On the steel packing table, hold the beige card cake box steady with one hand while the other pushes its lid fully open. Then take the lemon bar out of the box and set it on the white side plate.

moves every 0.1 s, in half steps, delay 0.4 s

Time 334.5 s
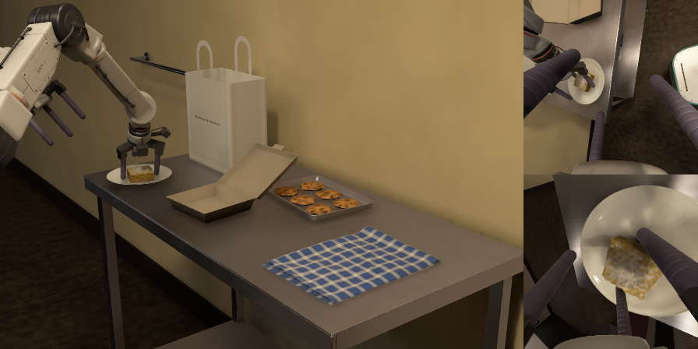C518 R400666772483588545596524488103e375545677 L361626735565574482445530422116e232535740

R508436477500500500510
R512426466
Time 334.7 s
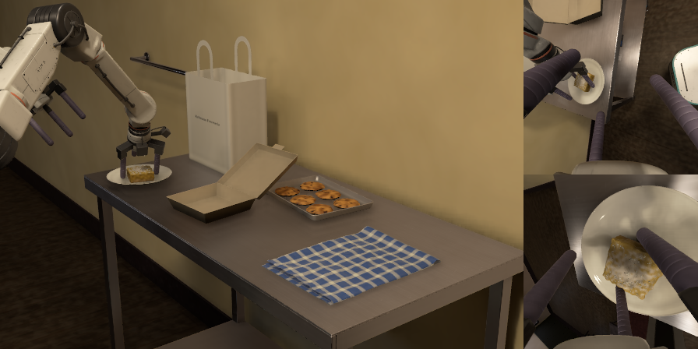C518 R400666772483588545596524488103e375545677 L361626735565574482445530422116e232535740

R514424455e496454459
R515430453
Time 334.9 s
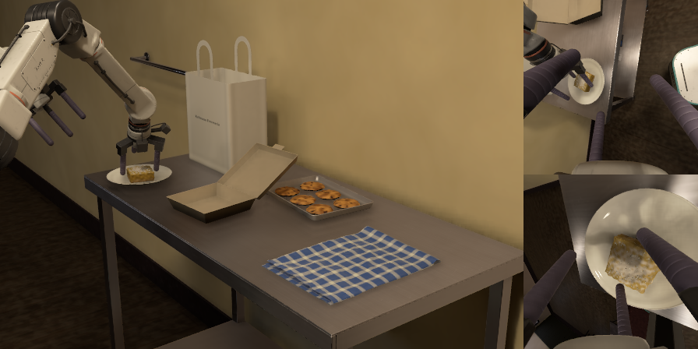C518 R400662771483588545596524488103e374544676 L361626735565574482445530422116e232535740

R515438458500500500504
R513454468
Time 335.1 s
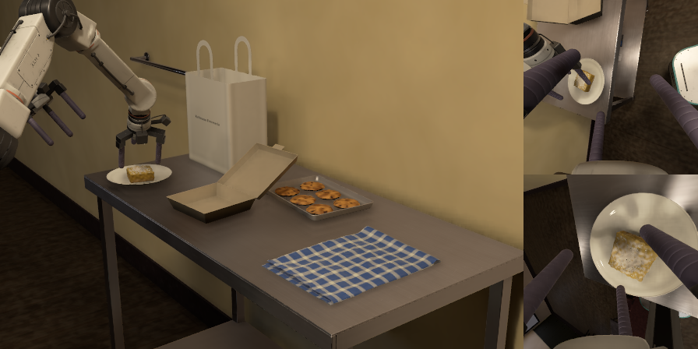C518 R401656769484588545596524488113e372539673 L361626735565574482445530422116e232535740

R507470479
R504486489
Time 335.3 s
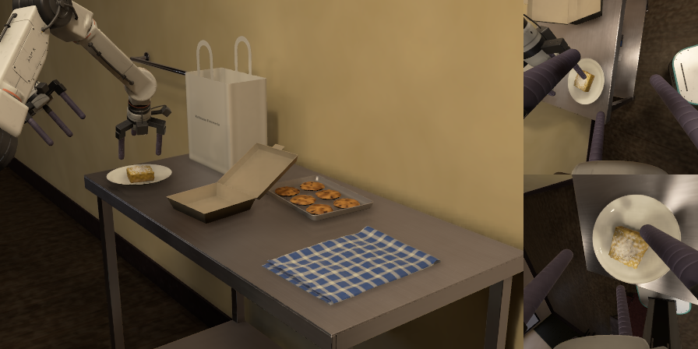C518 R403646764484587546596524488113e371533668 L361627735565574482445530422116e232535740

R500494496
hold
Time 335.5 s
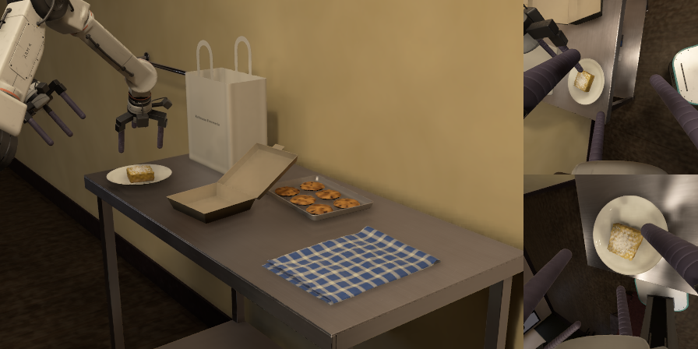C518 R405640760484587546596524488116e370529664 L361626734565574482445530422116e232535740

hold
hold
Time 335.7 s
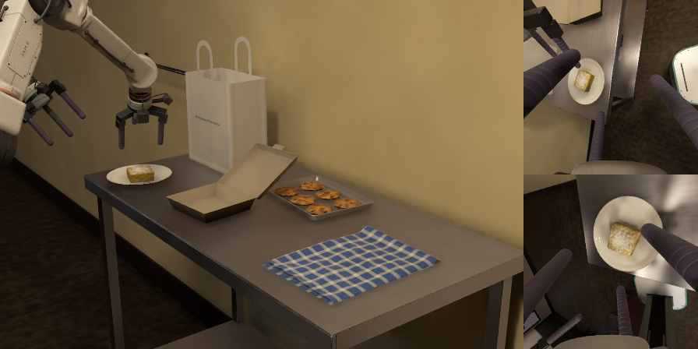C518 R405637758484588546596524488116e369527661 L361626735565574482445530422116e232535740

hold
hold
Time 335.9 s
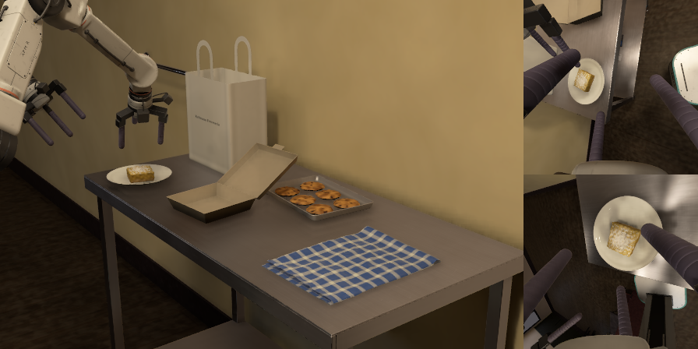C518 R405637758484588545596524488116e369526661 L361627735565574482445530422116e232535740

hold
hold
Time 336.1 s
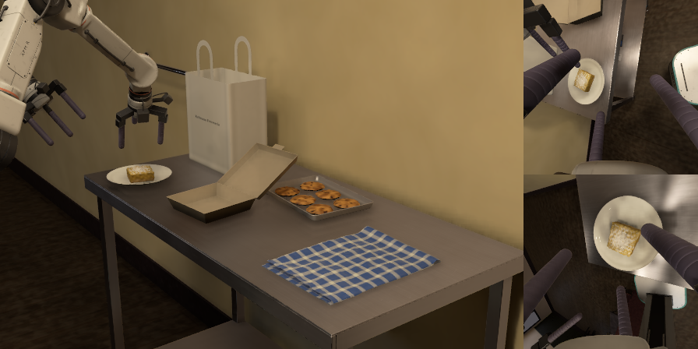C518 R405637758484588545596524488116e369526661 L361626735565574482445530422116e232535740

hold
hold
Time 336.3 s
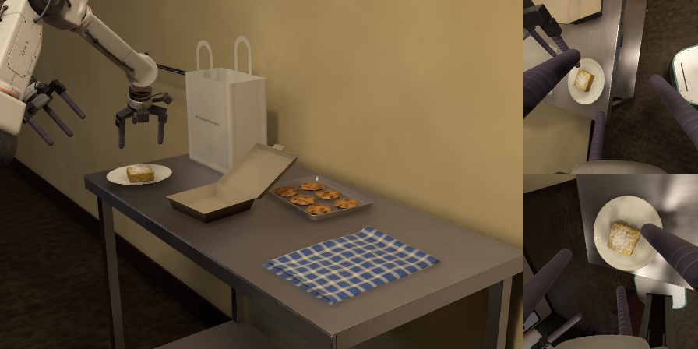C518 R405637758484588545596524488116e369526661 L361626735565574482445530422116e232535740

hold
hold
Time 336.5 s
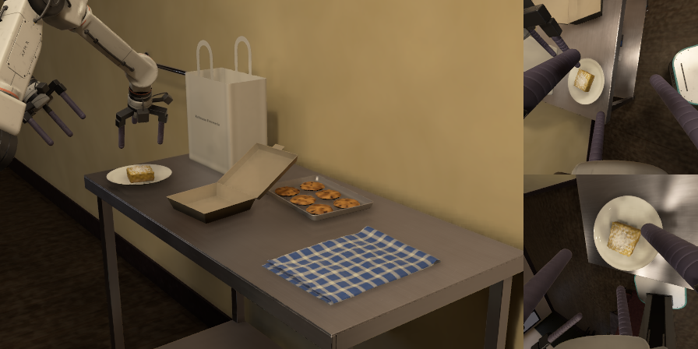C518 R405637758484588545596524488116e369526661 L361626735565574482445530422116e232535740

done
